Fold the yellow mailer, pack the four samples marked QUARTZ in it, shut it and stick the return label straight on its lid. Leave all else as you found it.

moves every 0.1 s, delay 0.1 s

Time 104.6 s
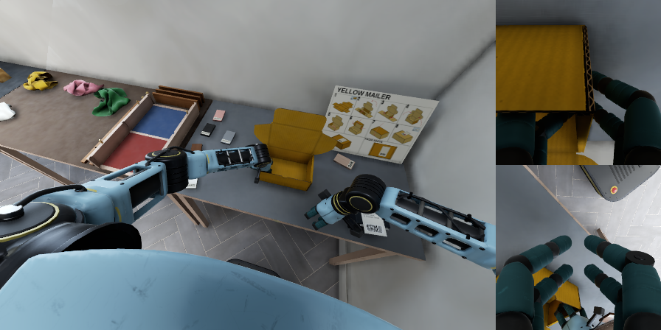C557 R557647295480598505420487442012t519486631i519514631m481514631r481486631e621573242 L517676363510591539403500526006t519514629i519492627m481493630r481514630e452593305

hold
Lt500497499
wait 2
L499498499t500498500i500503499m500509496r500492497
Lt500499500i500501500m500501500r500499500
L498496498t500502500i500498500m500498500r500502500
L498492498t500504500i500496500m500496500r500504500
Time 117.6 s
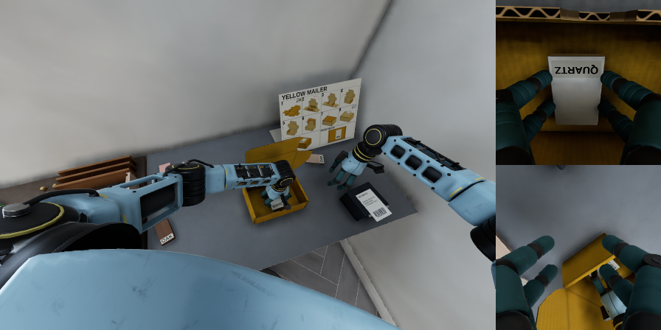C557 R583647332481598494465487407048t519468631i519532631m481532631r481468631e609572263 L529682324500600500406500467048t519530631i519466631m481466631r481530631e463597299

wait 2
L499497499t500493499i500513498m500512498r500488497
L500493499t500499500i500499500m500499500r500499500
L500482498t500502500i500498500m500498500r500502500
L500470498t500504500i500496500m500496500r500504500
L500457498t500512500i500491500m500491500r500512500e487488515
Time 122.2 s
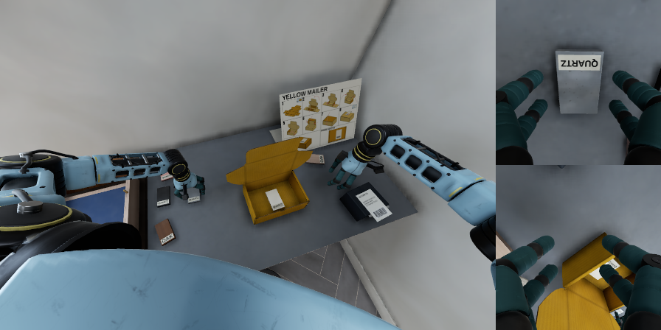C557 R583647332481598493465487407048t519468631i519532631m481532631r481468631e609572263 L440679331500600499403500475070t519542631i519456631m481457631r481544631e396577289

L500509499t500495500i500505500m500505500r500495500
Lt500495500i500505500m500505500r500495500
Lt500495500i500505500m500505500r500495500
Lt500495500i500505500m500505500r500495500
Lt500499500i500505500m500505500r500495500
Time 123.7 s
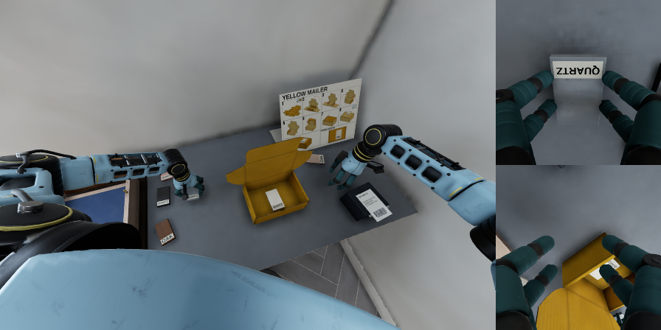C557 R583647332481598493465487407048t519468631i519532631m481532631r481468631e609572263 L441674331500600500403500475048t519531631i519467631m481468631r481532631e394575288

L519450483499499500500
L535467470e499493503
L548480459499498500500
L558491453
L563496453500498500500
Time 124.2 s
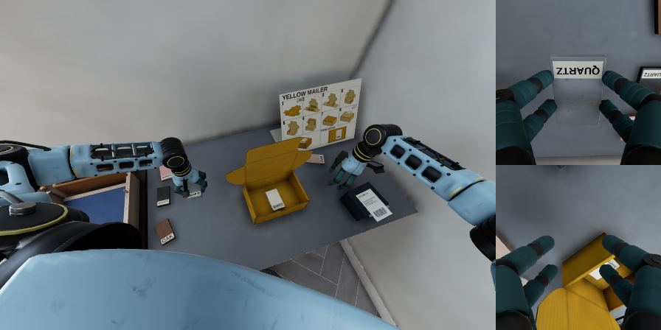C557 R583647332481598493465487407048t519468631i519532631m481532631r481468631e609572263 L451655323500600500403500474048t519531631i519467631m481468631r481532631e391568288

L566499461500498500500
L569499473
L573499490500498499500
L576499504500498499500e565532528
L578499515500498499500e571525527
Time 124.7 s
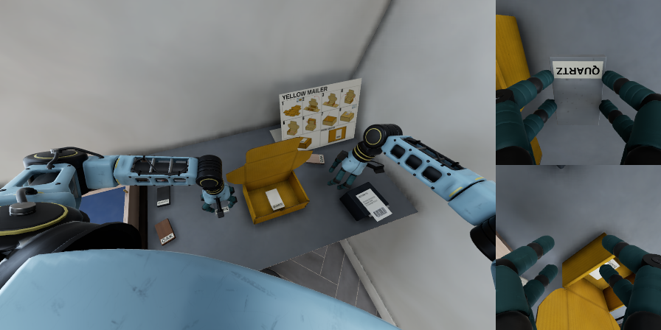C557 R583647332481598494465487407048t519468631i519532631m481532631r481468631e609572263 L479655309500600500404500472048t519531631i519467631m481468631r481532631e406583296

L578499520500498499500e576518523
L577500523e577512518
L574503523501498499500
L565512521
L554522519501499499500
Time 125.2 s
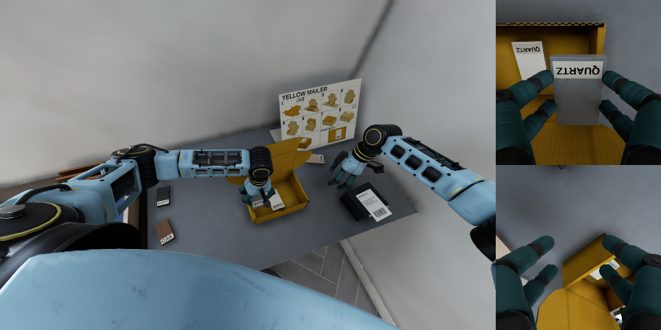C557 R583647332481598494465487407048t519468631i519532631m481532631r481468631e609572263 L515656319500600499405499468048t519531631i519467631m481468631r481532631e443592306

L538533515
L524540511
L511542507
L503540503
L499533501
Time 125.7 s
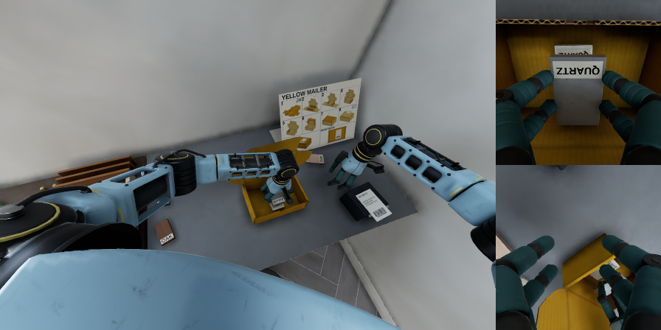C557 R583647332481598494465487407048t519468631i519532631m481532631r481468631e609572263 L529671324499600499405499468048t519531631i519467631m481468631r481532631e460595302

L497524501
L497514501
hold
hold
hold
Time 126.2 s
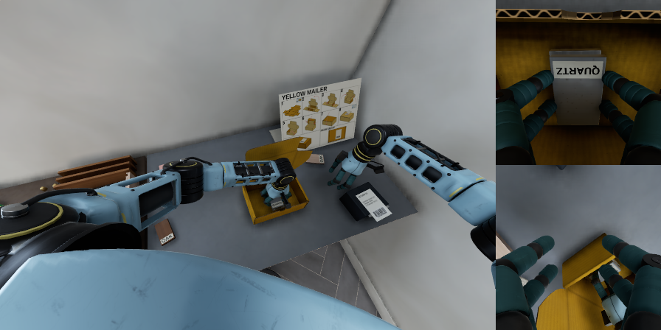C557 R583647332481598494465487407048t519468631i519532631m481532631r481468631e609572263 L529679325500600500405500468048t519531631i519467631m481468631r481532631e462596300

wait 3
L498498499
hold
hold
L498499500
hold
hold
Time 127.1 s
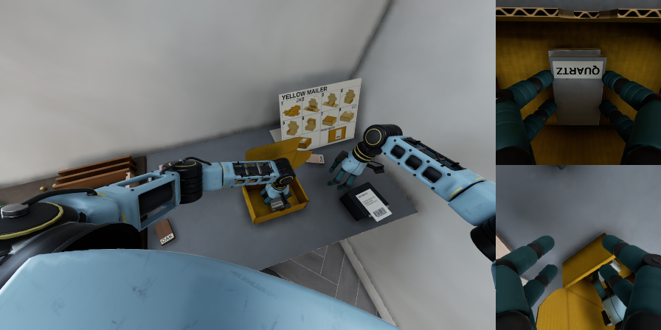C557 R583647332481598494465487407048t519468631i519532631m481532631r481468631e609572263 L529679325500600500405500468048t519531631i519467631m481468631r481532631e461596300

hold
L499497499t500493499i500513498m500513498r500488498
L500493499t500501500i500501500m500501500r500501500
L500483499t500502500i500498500m500498500r500502500
L499472499t500504500i500496500m500496500r500504500
L499460498t500510500i500490500m500490500r500510500
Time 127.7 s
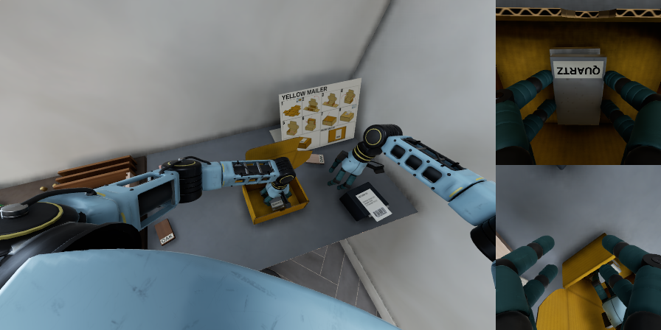C557 R583647332481598494465487407048t519468631i519532631m481532631r481468631e609572263 L529676325500600500405500468052t519534631i519465631m481466631r481534631e459595301

L497454496t500518500i500482500m500482500r500518500e486487514
L487456493t500515500i500485500m500485500r500515500
L474464490
L455477484
L440488479i500499500
